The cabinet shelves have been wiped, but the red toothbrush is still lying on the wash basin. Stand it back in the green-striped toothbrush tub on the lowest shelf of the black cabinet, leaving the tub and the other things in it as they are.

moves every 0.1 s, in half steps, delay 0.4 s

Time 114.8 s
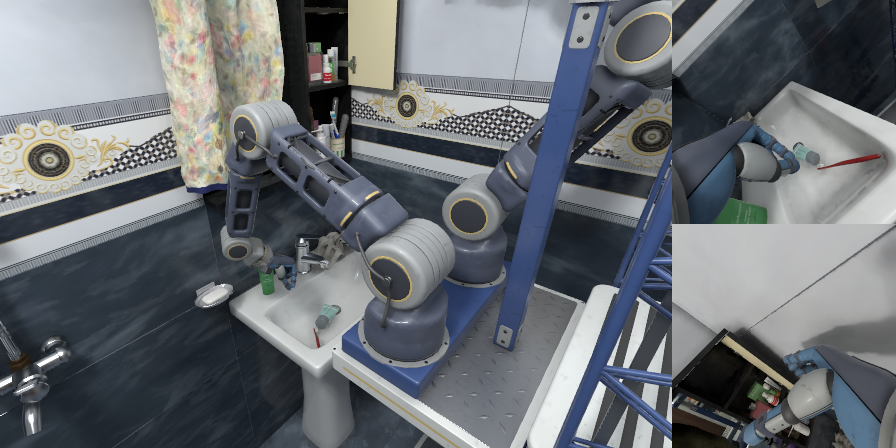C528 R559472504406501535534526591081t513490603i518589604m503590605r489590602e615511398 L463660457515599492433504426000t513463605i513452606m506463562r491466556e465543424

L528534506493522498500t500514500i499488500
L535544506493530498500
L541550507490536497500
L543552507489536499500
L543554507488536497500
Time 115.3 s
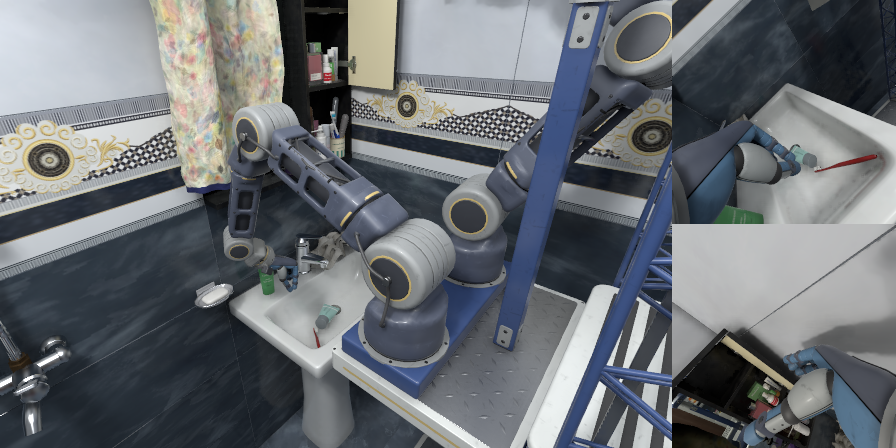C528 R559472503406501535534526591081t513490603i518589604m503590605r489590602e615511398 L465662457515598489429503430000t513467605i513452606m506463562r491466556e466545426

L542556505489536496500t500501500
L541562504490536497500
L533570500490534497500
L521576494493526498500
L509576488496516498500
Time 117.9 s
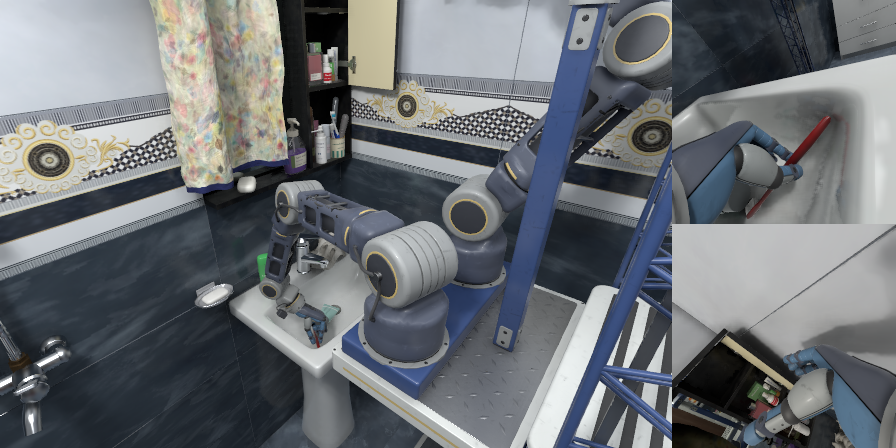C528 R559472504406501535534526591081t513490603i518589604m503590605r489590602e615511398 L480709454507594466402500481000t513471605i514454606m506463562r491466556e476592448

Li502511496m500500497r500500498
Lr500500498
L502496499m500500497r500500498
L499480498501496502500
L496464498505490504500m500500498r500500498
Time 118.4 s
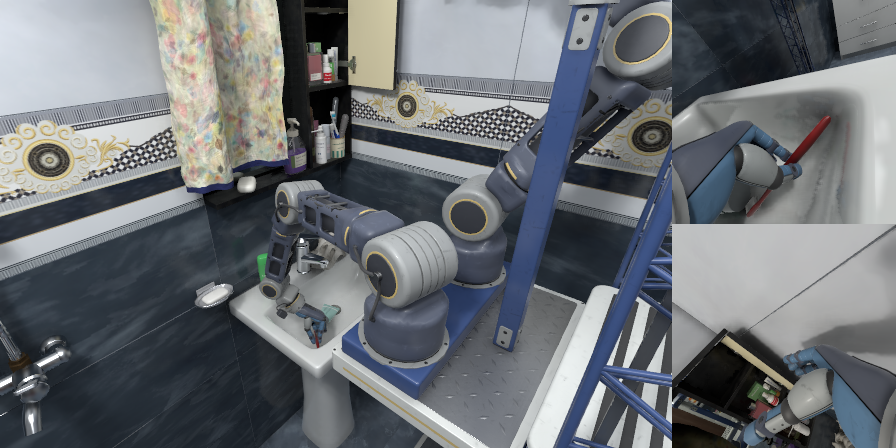C528 R559472504406501535534526591081t513490603i518589604m503590605r489590602e615511398 L480709454507594466402500481000t513470604i514457606m506463559r491466553e476592448

L494450492509484505500
L493444488513478507500t502489496m500500498r500499498
L494440482515474509500
L493440478517470509500e454416447
L493444475519468511500i501510496m500499499r500499498e449420434
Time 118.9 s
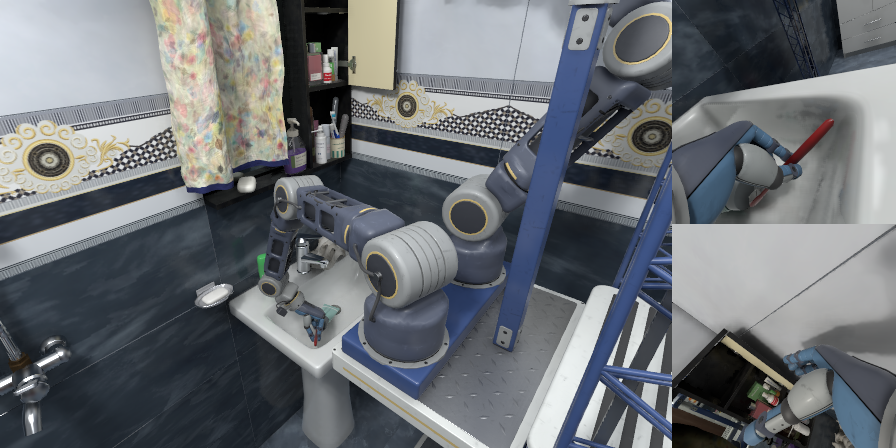C528 R559472504406501535534526591081t513490603i518589604m503590605r489590602e615511398 L479705454507594468403499477000t512470604i515457606m506463555r491466550e475588448

L491450472519468511500
L490458467517468509500
L484468459520468510500
L478486449520468510500
L473502440517470509500
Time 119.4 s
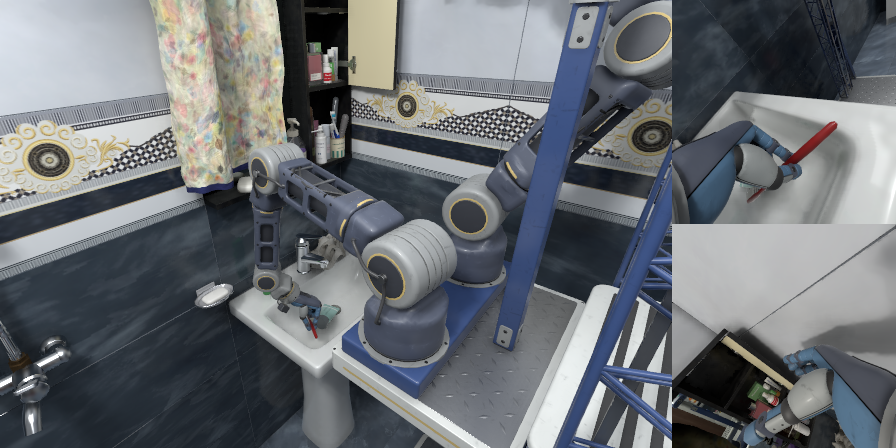C528 R559472503406501535534525591081t513490603i518589604m503590605r489590602e615511398 L477691450505598483411496454000t512470604i515457605m506463553r491465548e465566437

L478516446513476507500
L485524461509484505500t503489497
L493528481e476536456
L498524494e487530483
L502514499e495516496
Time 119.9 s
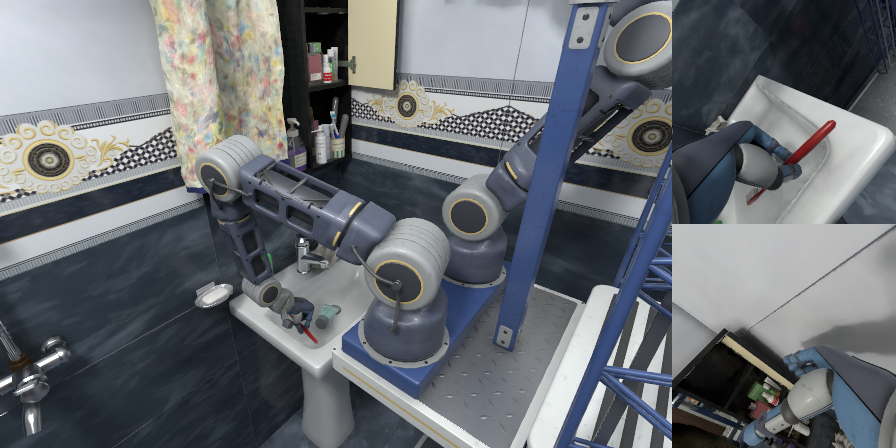C528 R559472503406501535534525591081t513490603i518589604m503590605r489590602e615511398 L472685439498600500429499430000t512469604i514457606m506462553r491464547e448558408

Le500504503
hold
hold
hold
hold
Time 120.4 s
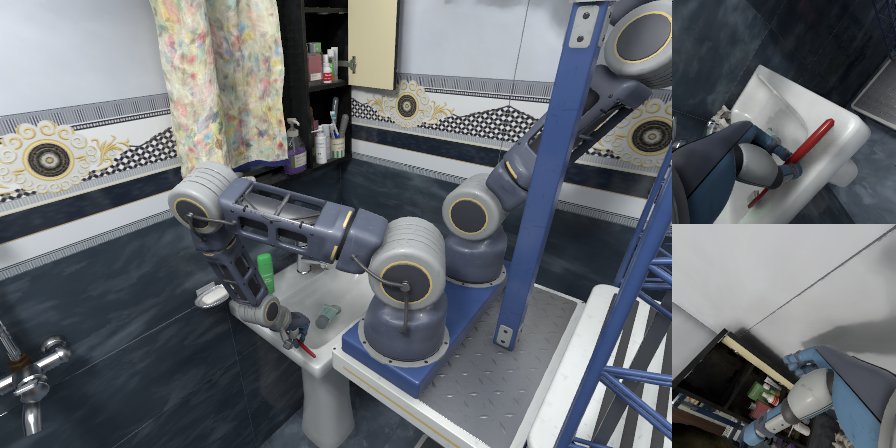C528 R559472503406501535534525591081t513490603i518589604m503590605r489590602e615511398 L470691434496600504434500425000t513470605i514457606m506462553r491464547e442566397

hold
hold
hold
L499498498500490500500t503488496i501509497
L498500497500480500500
L500500497500484500500
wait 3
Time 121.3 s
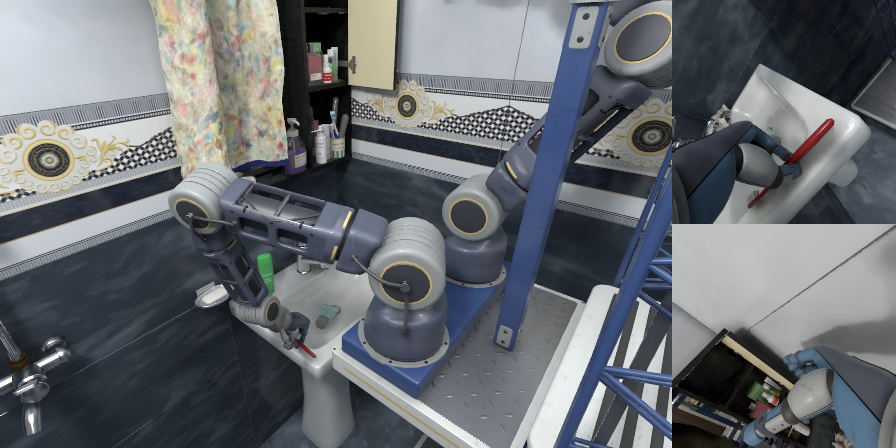C528 R559472503406501535534526591081t513490603i518589604m503590605r489590602e615511398 L469691434495600504436500423000t513469605i514456606m506462553r491464547e442566396

Lt502494498i501505498
Lt500501500i500499500
Lt500502500i500497501
Lt500503500i499495501
Lt500509500i498485500m500501502r500501502
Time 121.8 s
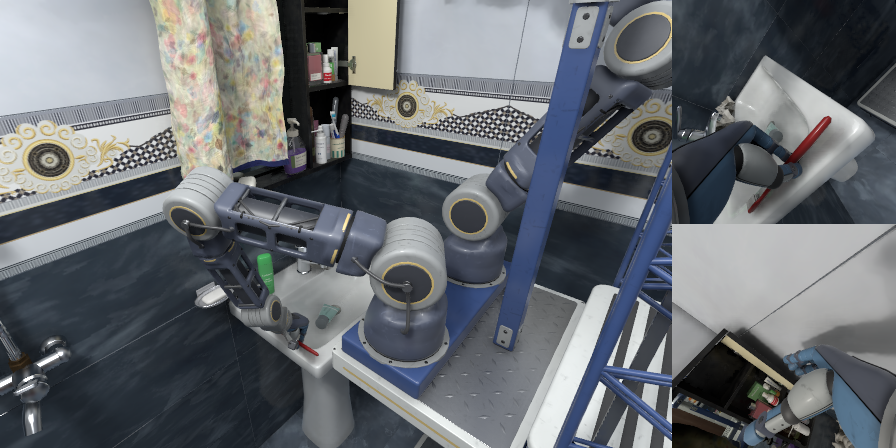C528 R559472503406501535534525591081t513490603i518589604m503590605r489590602e615511398 L469691434495600503442500419000t513469604i514457606m506462553r491464547e441567393

Lt500511499i498485498m500501505r500501504
Lt500508500i499484497m500502506r500501504
Lt499500500i499489497m500500506r500501505
Lt500497500i500500501r500501504
Lt499496500i500504502m500500503r500501504
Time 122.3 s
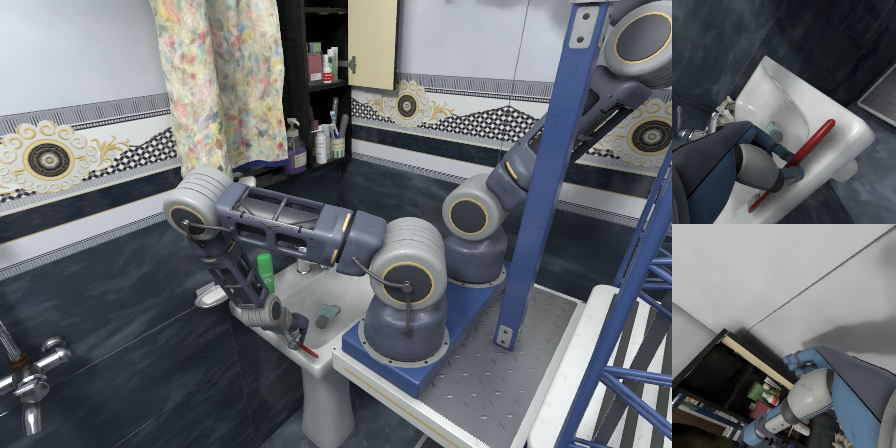C528 R559472503406501535534525591081t513490603i518589604m503590605r489590602e615511398 L469691434495600503442500419007t513476605i513451606m506463554r491465548e441567393

hold
Lt500497500i500504500
L500490500i500502500
L498478501
L492474506496500495500t500501500
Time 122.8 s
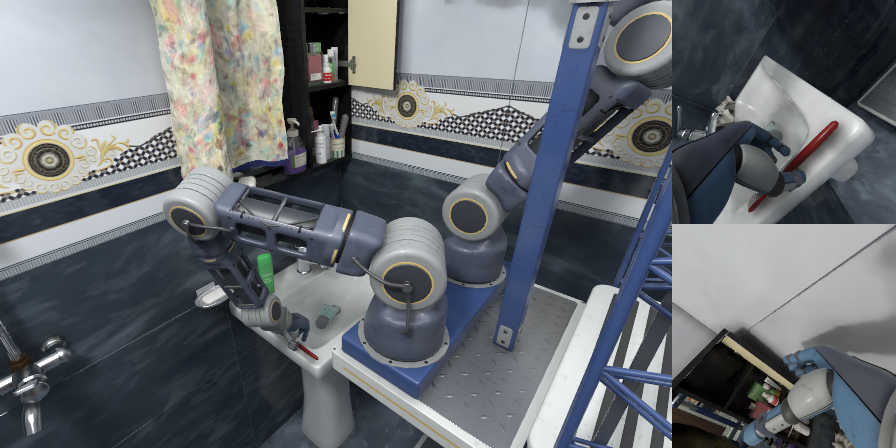C528 R559472503406501535534525591081t513490603i518589604m503590605r489590602e615511398 L469691434495600503442500419013t513478604i512442605m506464562r491466555e441567393

L485480514490502487500e519474544
L477486520487502480500e533476588
L473492524483502475500
L467494526479502473500
L465498527477502470500
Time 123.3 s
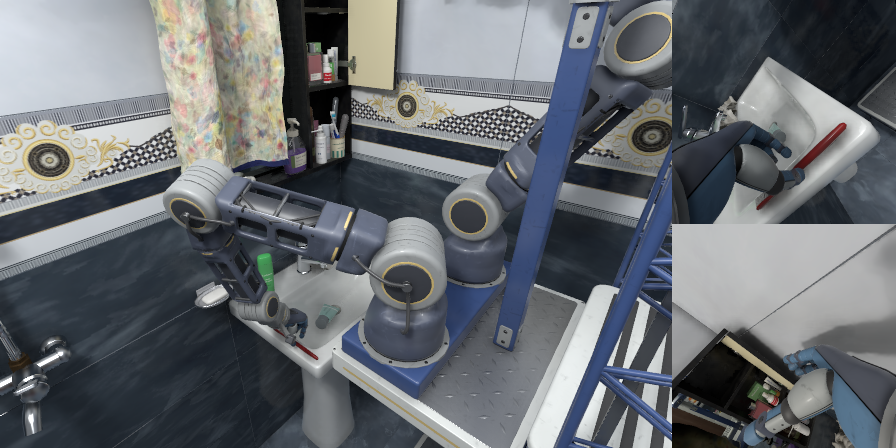C528 R559472503406501535534525591081t513490603i518589604m503590605r489590602e615511398 L469688434497600502442500419010t513476604i513444605m506464562r491467555e442564394

L465498527477504470500
L468500524479504473500
L473500521483502478500
L484506512489500486500
L494510505494500495500
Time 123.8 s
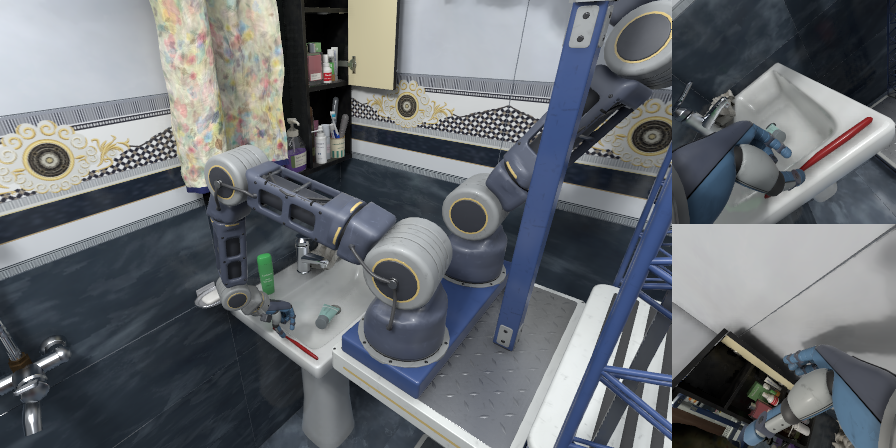C528 R559472503406501535534525591081t513490603i518589604m503590605r489590602e615511397 L461686440519597486440500420011t512477604i513444605m506464562r491467555e451563418

L500506503
hold
hold
L500500497502500499500t500499500i500501500
L500506497502504499500t500497499i500503499
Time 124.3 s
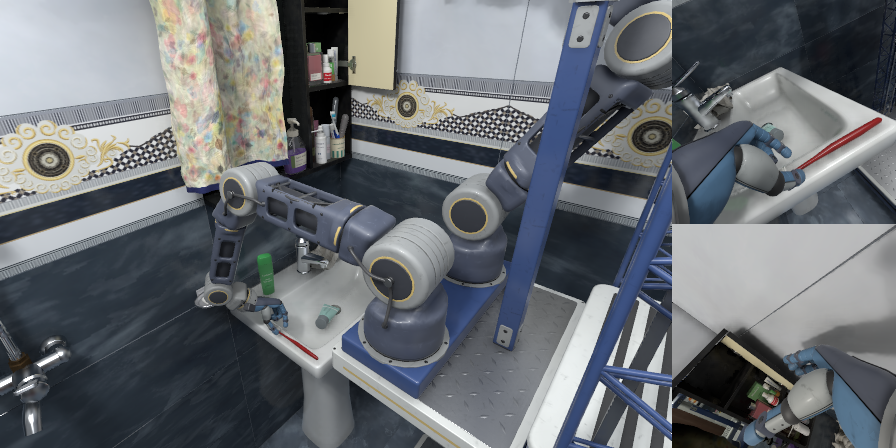C528 R559472503406501535534526591081t513490603i518589604m503590605r489590602e615511397 L455687445534590472438499422011t512477604i513444605m506464562r491467555e454574426

L502510499500508500500t501493498i501507498m500499498r500499498
L501512502t500498500i500502500m499499500r501500500
L502514499t501496499i501504499m500500499r500500499
L500512497t500494499i501506499m500500497r500500498
L502508499t500503501i500497501m500500501r500500501
L502502499t500501501i500499501r500500501
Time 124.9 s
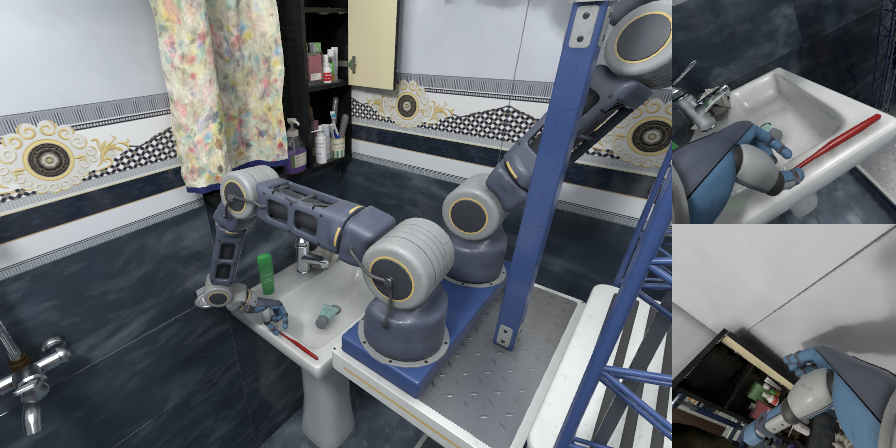C528 R559472503406501535534525591081t513490603i518589604m503590605r489590602e615511397 L455689445534590472436500423008t513475604i513446605m506464562r491466555e454576427

Lt499505501i499495501m500500502r500500502
Lt499505501m500500501
Lt499506502i499497501
Lt499499501i500502501
Lt499497501
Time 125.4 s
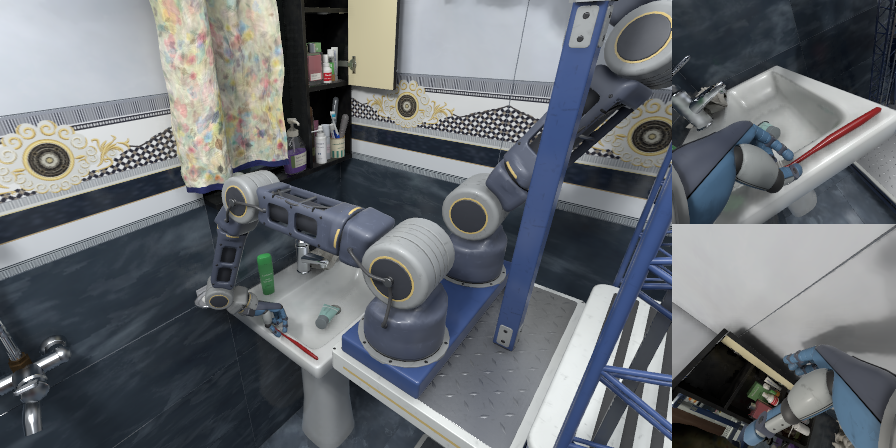C528 R559472503406501535534525591081t513490603i518589604m503590605r489590602e615511397 L455692445533590471435500424002t513471603i514449605m505463561r492466555e454579427

Lt499495500i500505500
Lt499494500i501507500
Lt499493500i501506500
Lt499494499i501506499
Lt499495498i501506498
Lt499491496i501509496m500500498r500500498
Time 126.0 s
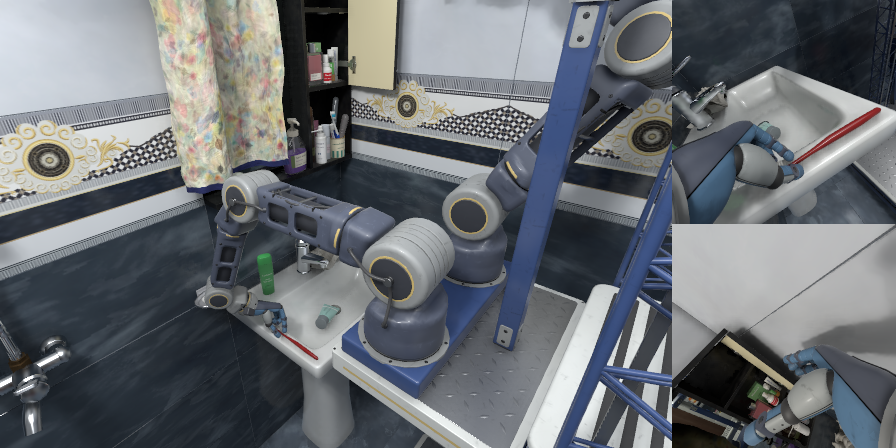C528 R559472503406501535534525591081t513490603i518589604m503590605r489590602e615511397 L455691445533590471435500424001t514471605i513451606m505463562r492466556e454578427

Lt500488495i502511495m500500497
Li502510496r500500497
Lm500500497
Lr500500498
Li501511496m500500497r500500498
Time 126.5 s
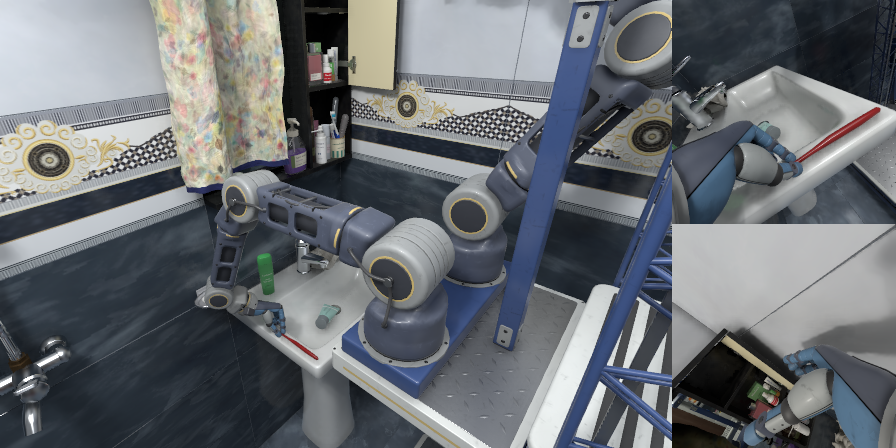C528 R559472503406501535534525591081t513490603i518589604m503590605r489590602e615511397 L455691445533590471435500424000t514468605i514455605m505463561r492466555e454578427

L502498499
L502482499m500500497r500500498
L503462500
L505444504501500502500t500493498i501508498m500500498r500499498
L508434507505500504500t500495499i501505499m500499499e508432491
L515428516512500509500i501506498m500500501r500499500
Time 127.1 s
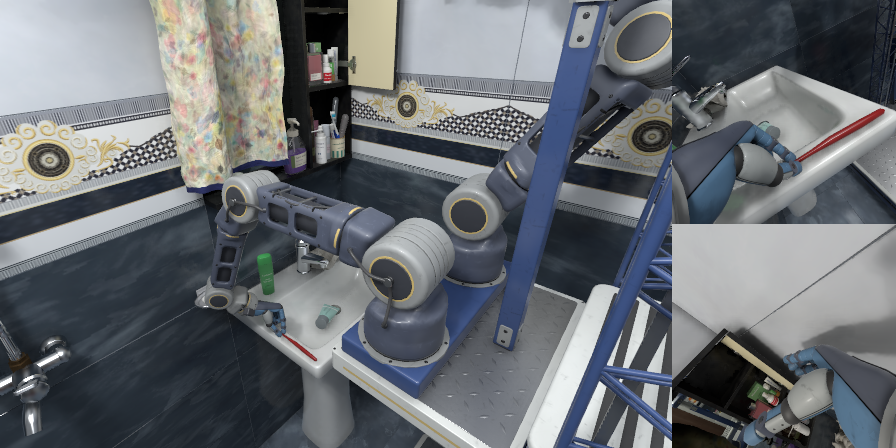C528 R559472503406501535534525591081t513490603i518589604m503590605r489590602e615511397 L455691445533590471435500424000t514467604i514455606m505463556r492466551e454579427

L522422526517500512500m500500502
L528418536521500517500r500500501
L533416543524498522500
L538414546528498524500
L540414548530498522500
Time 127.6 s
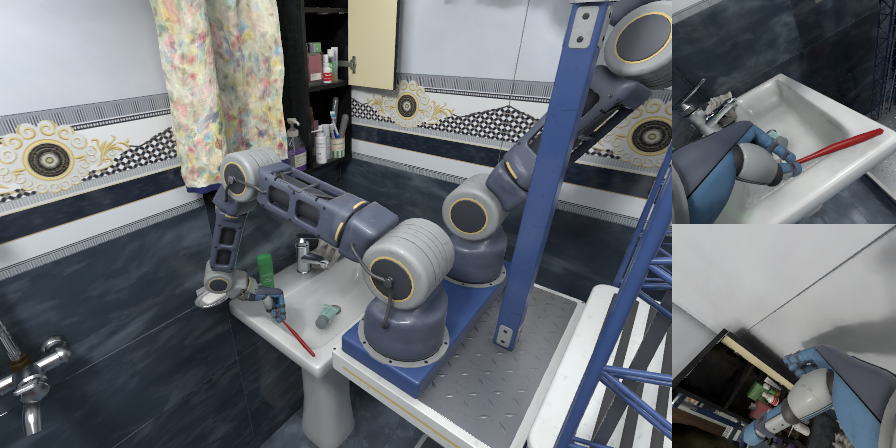C528 R559472503406501535534525591081t513490603i518589604m503590605r489590602e615511397 L457677447530592475435501424000t513468605i514454606m505463554r492465549e456564426

L538414549530498522500
L538414549530498525500e536424455
L540414548530500525500
L540414548531500524500t501494498m500500501r500500501
L540416548531498524500
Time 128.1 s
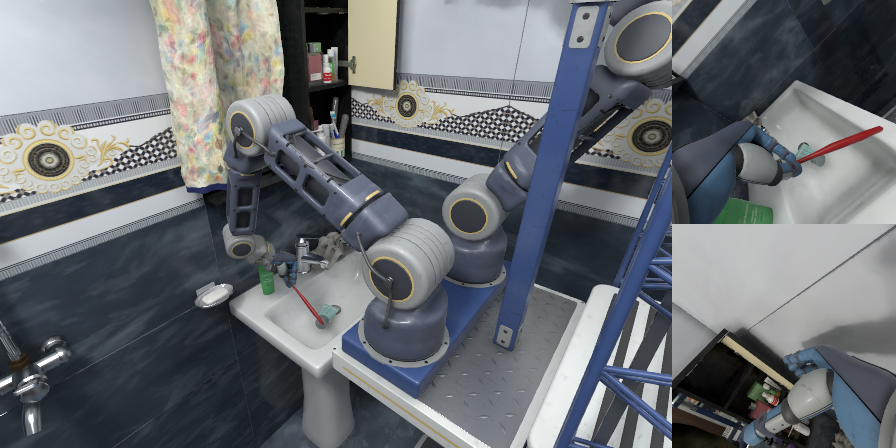C528 R559472503406501535534525591081t513490603i518589604m503590605r489590602e615511397 L465656459512599498435506424000t513468605i514454606m505463556r492465550e466538420

L538416549531498524500
L538416549530500525500
L539418551530500525500
L541418549531498524500
L538418549531498524500
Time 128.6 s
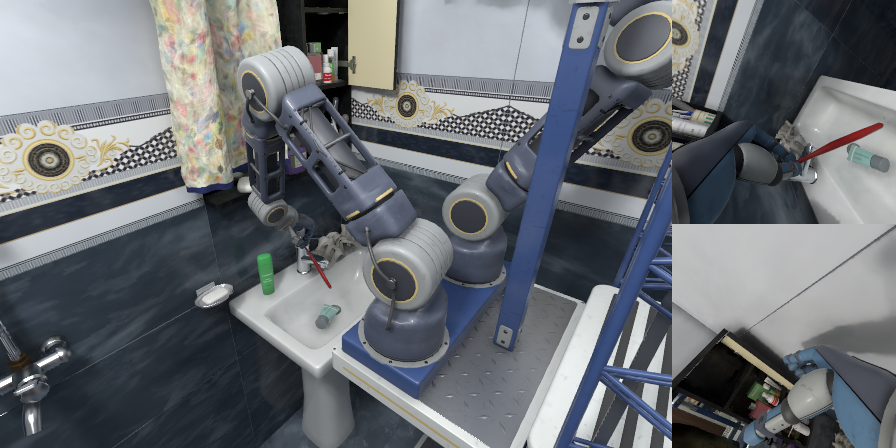C528 R559472503406501535534525591081t513490603i518589604m503590605r489590602e615511398 L474633474489596526434512426000t514468605i514454606m505463556r492465550e476520409

L538416549531498524500
L538418549531498524500
L536418550530498525500
L536418550530498525500
L539418551532498526500
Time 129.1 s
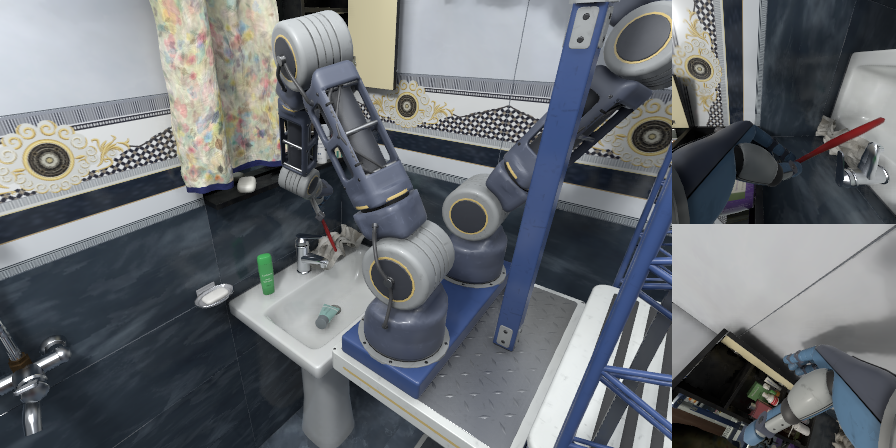C528 R559472503406501535534525591081t513490603i518589604m503590605r489590602e615511398 L484611488468581550432517429000t514468605i514454606m505463557r492465551e492509405

L539418551532498526500
L536420550530498525500
L536420550530498525500
L536420550530500525500
L538420552530500525500
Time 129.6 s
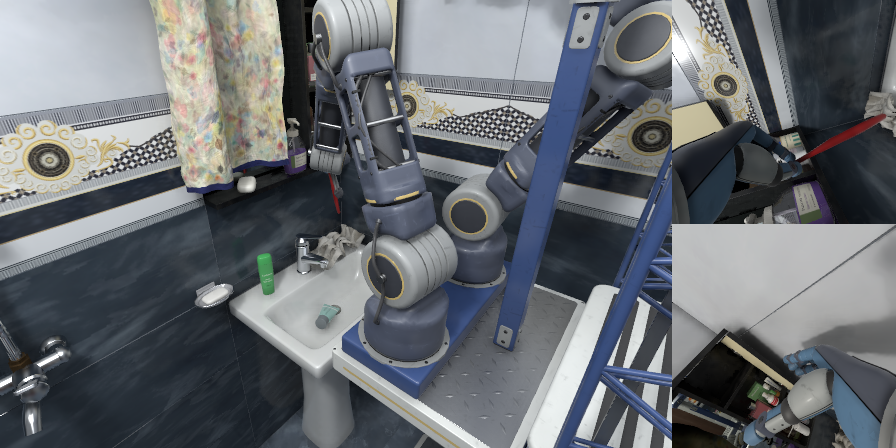C528 R559472503406501535534526591081t513490603i518589604m503590605r489590602e615511398 L493589502452555569428521433000t514468605i514454606m505463557r492465551e507503404

L538420552531498524500
L538420552531498524500
L535420551530498525500
L533420553531498527500
L532422554531498524500
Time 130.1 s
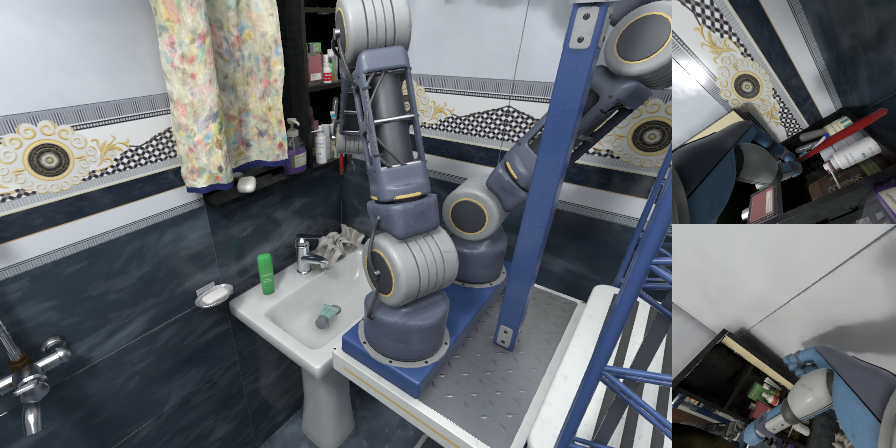C528 R559472503406501535534526591081t513490603i518589604m503590605r489590602e615511398 L502566517442522579424521438000t514468605i514454606m505463557r492465551e514502406

L528428556530500522500t501494498
L514444560526498520500
L498462562521496514500t501495498
L483490556513496507500
L471512545506496501500
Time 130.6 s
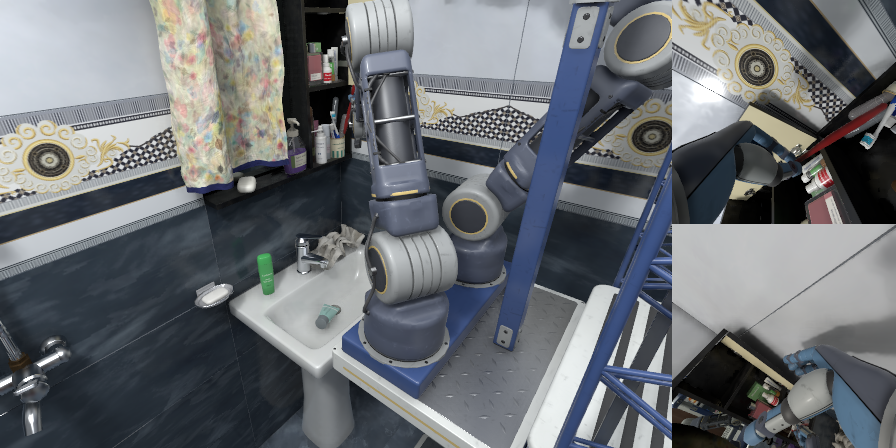C528 R559472504406501535534526591081t513490603i518589604m503590605r489590602e615511398 L511544532440486579421520443000t514468605i514454606m505463557r492465551e517505414

L473524531
L485522519
L493514508499500498500
L498504501
hold
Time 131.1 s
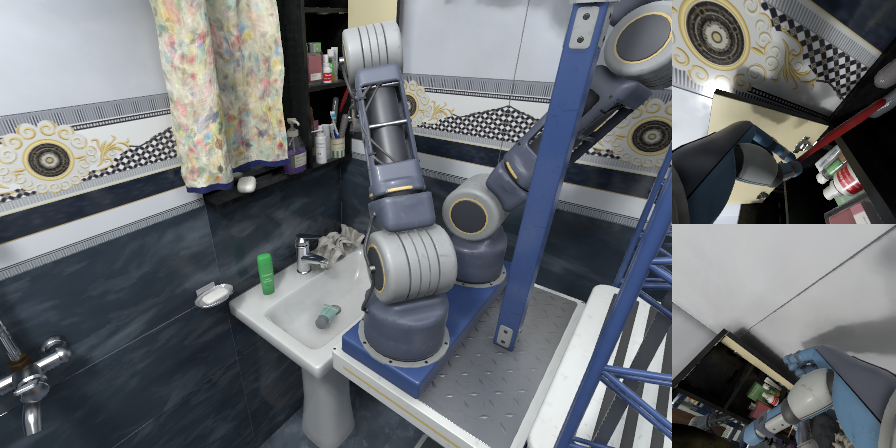C528 R559472504406501535534526591081t513490603i518589604m503590605r489590602e615511397 L509537547440468573420521443000t514468604i514454606m505463557r492465551e515514427

hold
hold
hold
L502496496
L502496493
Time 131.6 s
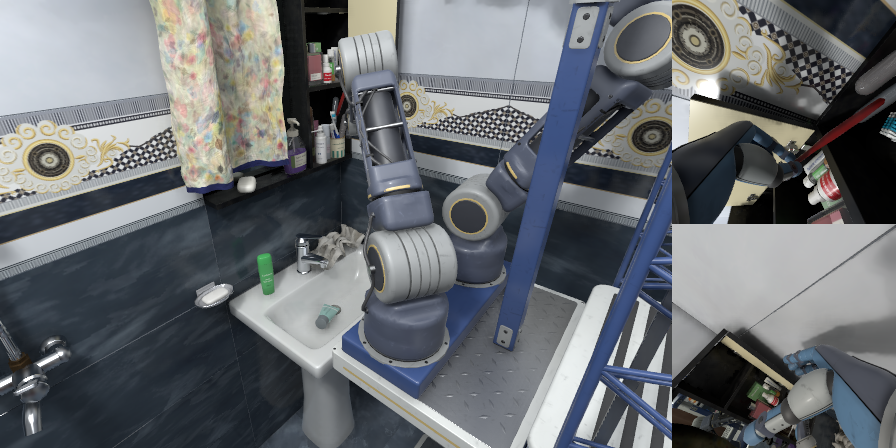C528 R559472504406501535534526591081t513490603i518589604m503590605r489590602e615511398 L507540550439469573421521443000t514468604i514454606m505463557r492465551e513517430

hold
hold
hold
L500506503494498499500
L496514508489498499500
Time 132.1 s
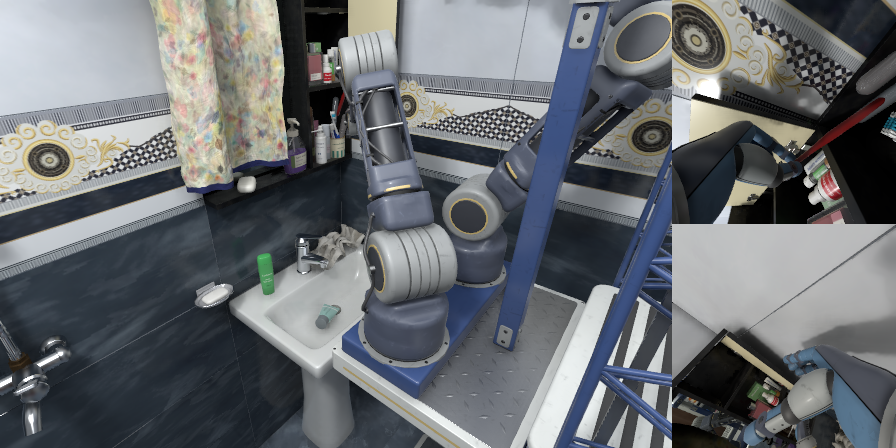C528 R559472504406501535534526591081t513490603i518589604m503590605r489590602e615511398 L507540550439469573421521443000t514468604i514454606m505463557r492465551e514516430

L492522516482498493500
L487528520476500488500
L484530522473502485500
L483530523475502484500
L487528525475500484500
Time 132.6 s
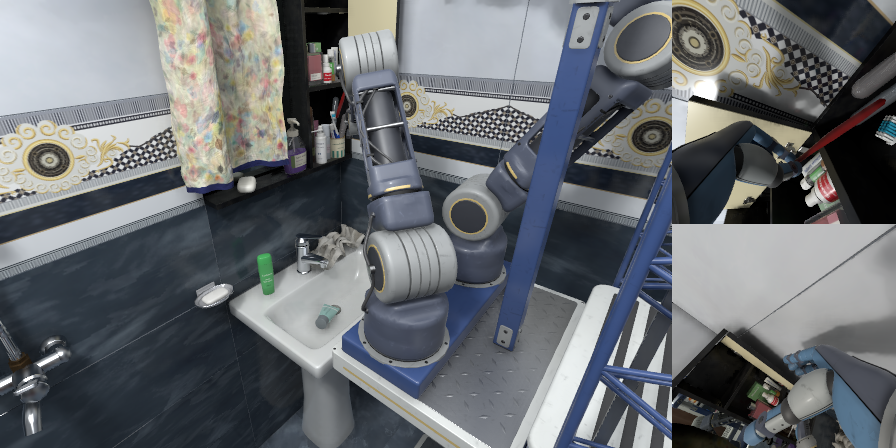C528 R559472504406501535534526591081t513490603i518589604m503590605r489590602e615511398 L507542551438473574421519441000t514468604i514454606m505463557r492465551e514516430

L489524529473498485500
L492520529475494487500
L494520528477490487500
L495522526477488487500
L493520523479488486500
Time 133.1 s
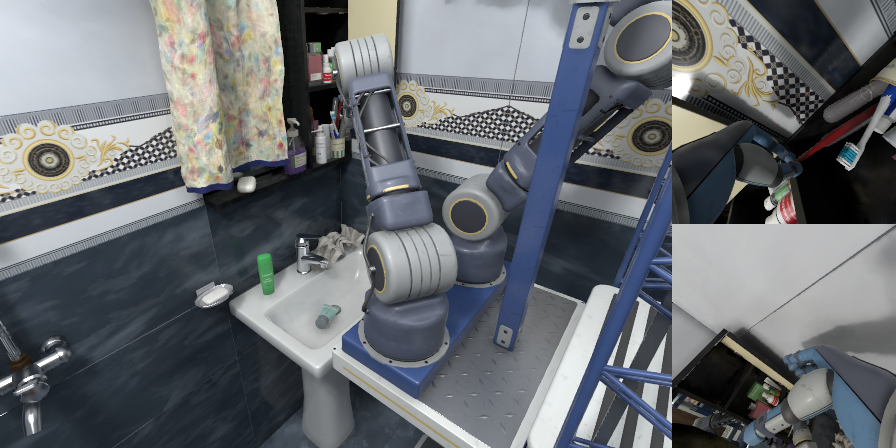C528 R559472504406501535534526591081t513490603i518589604m503590605r489590602e615511398 L502551558437498577423515438000t514468604i514454606m505463557r492465551e512518432

L493518521482488486500
L493516518483488488500
L497514515486488488500
L496514511487488490500
L493514511490488490500
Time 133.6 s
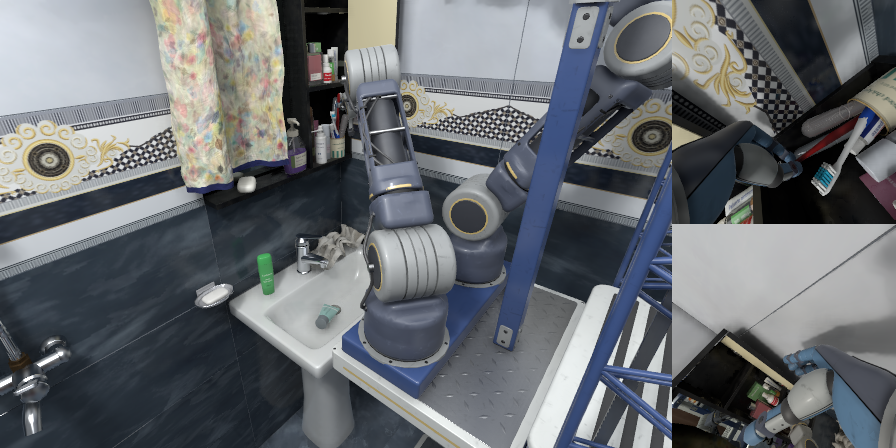C528 R559472504406501535534526591081t513490603i518589604m503590605r489590602e615511398 L500558566432523569431510429000t514468604i514454606m505463557r492465551e517523438

L496510508491490492500
L496508505491492492500
L498506504494492495500
L498504501498494497500
hold
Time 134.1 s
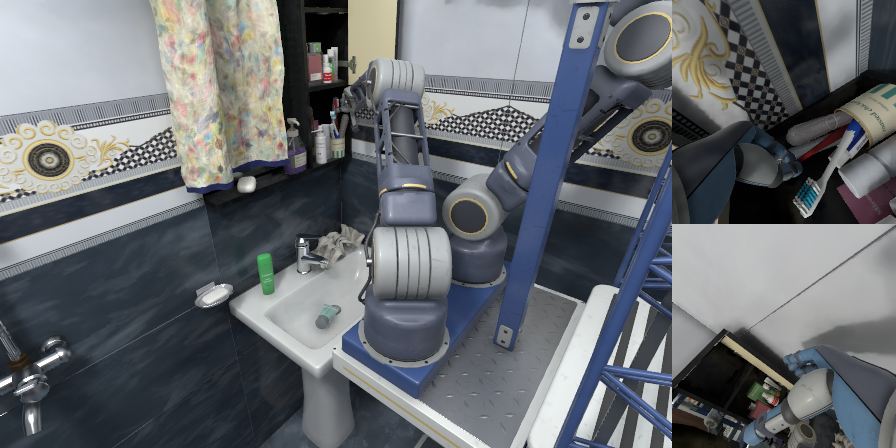C528 R559472504406501535534526591081t513490603i518589604m503590605r489590602e615511397 L498564570428539558440507420000t514468604i514454606m505463557r492465551e529529444

hold
hold
Lt500497499i501503499
Lt499500500i500501500
Lt500502500i500498500
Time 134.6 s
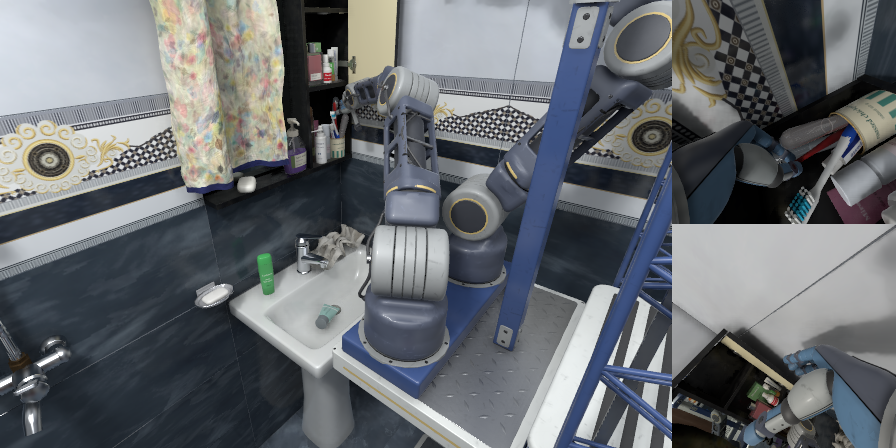C528 R559472504406501535534526591081t513490603i518589604m503590605r489590602e615511398 L497566571427545552445506417000t514468604i514454606m505463557r492465551e535534448

Lt500504500i499496500
L503496498t500511500i499488499m500500501r500500501
Lt499510500i499489499m500500502r500501503
Lt499506500i499493500m500499503r500501504
L500498497i500498500m500500502
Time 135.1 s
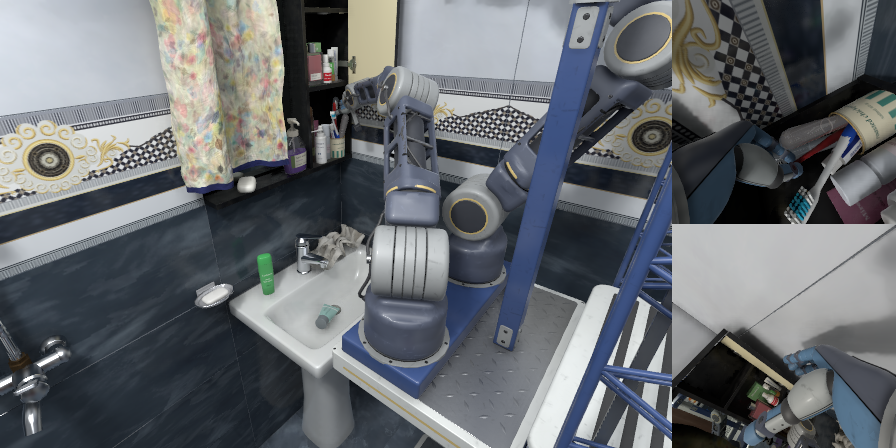C528 R559472504406501535534526591081t513490603i518589604m503590605r489590602e615511398 L497566571427545552445506417000t514470605i514453606m505463557r492465551e535534448

Lm500500502r500500502
hold
Lm500500502
hold
hold
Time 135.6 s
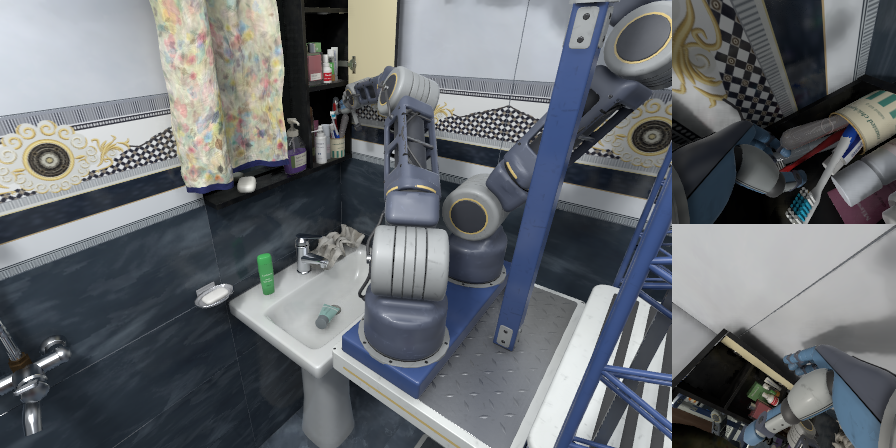C528 R559472504406501535534526591081t513490603i518589604m503590605r489590602e615511398 L497566571427545552445506417014t513479605i513442605m506463560r492466555e536534448

Lm500500501
L505498494
L510498490
L516496485
L519494483
L521490481
L523486477
L527482469
